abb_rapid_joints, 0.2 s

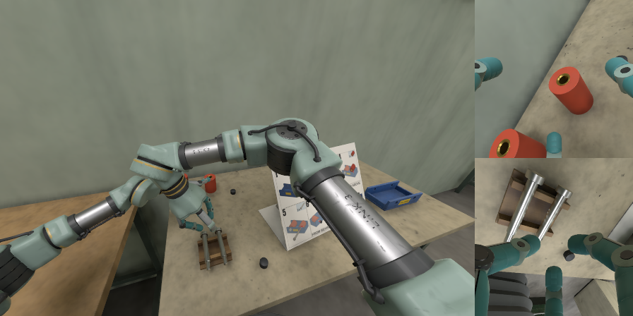R joints 108 -6 -101 85 -119 126 -55, 440 42 134, 6 -37 -93, 14 -92 37, 32, tips 0 -24 147, 21 12 146, -21 12 146. L joints 68 41 -69 96 -137 31 -74, 692 98 136, 73 -61 -31, -64 -77 0, 108, tips 0 62 147, 54 -31 147, -54 -31 147. Torso joints 325. Base. Camera 117 -9 527, 87 -11 -48, -12 -99 0
T_ROB_R: MoveAbsJ [108.2,-6.3,-100.5,85.2,-119.3,126.1,-54.9], vmax, fine, tool0;
T_ROB_R: g_MoveTo 31.6;
T_ROB_R: Set_thumb [0.0,-23.7,146.6];
T_ROB_R: Set_index [20.7,12.1,146.5];
T_ROB_R: Set_middle [-20.6,11.9,146.4];
T_ROB_L: MoveAbsJ [67.6,41.1,-69.4,95.7,-137.5,31.2,-73.8], vmax, fine, tool0;
T_ROB_L: g_MoveTo 107.6;
T_ROB_L: Set_thumb [0.0,61.8,147.1];
T_ROB_L: Set_index [53.6,-30.7,147.0];
T_ROB_L: Set_middle [-53.7,-30.7,147.0];
Set_torso [325.1];
Set_base [0.0,0.0,0.0];

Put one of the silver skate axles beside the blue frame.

T_ROB_R: MoveAbsJ [108.6,-6.3,-100.2,85.0,-119.4,126.8,-55.5], vmax, fine, tool0;
T_ROB_R: g_MoveTo 31.7;
T_ROB_R: Set_thumb [0.0,-23.2,145.9];
T_ROB_R: Set_index [21.0,12.2,146.6];
T_ROB_R: Set_middle [-21.0,12.2,146.4];
T_ROB_L: MoveAbsJ [68.3,41.2,-69.3,96.0,-137.1,31.7,-73.9], vmax, fine, tool0;
T_ROB_L: g_MoveTo 107.8;
T_ROB_L: Set_thumb [0.0,61.9,147.0];
T_ROB_L: Set_index [53.9,-30.9,146.9];
T_ROB_L: Set_middle [-54.0,-30.9,146.9];
Set_torso [313.7];
